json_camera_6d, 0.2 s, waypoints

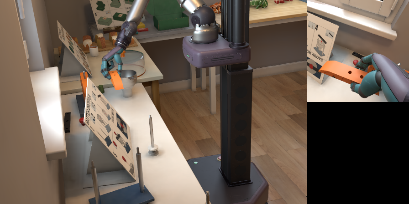R -181 -122 1975, 18 98 2, -96 18 -21, 30, tips 15 24 124, 24 69 125, 6 69 125, -10 42 56, -22 42 51. Base. Camera 1668, -8 -90 -42
{"arm": {"position": [-0.181, -0.122, 1.975], "rotation": [0.214, -0.023, -0.977, -0.960, 0.180, -0.214], "gripper": 0.030, "thumb": [0.015, 0.024, 0.124], "index": [0.024, 0.069, 0.125], "middle": [0.006, 0.069, 0.125], "ring": [-0.010, 0.042, 0.056], "little": [-0.022, 0.042, 0.051]}, "base": [0.000, 0.000, 0.000]}

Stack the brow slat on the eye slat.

{"arm": {"position": [-0.243, -0.155, 2.010], "rotation": [0.209, -0.027, -0.977, -0.962, 0.174, -0.211], "gripper": 0.015, "thumb": [0.018, 0.057, 0.112], "index": [0.022, 0.052, 0.120], "middle": [0.005, 0.053, 0.118], "ring": [-0.010, 0.043, 0.056], "little": [-0.022, 0.042, 0.050]}, "base": [0.000, 0.000, 0.000]}
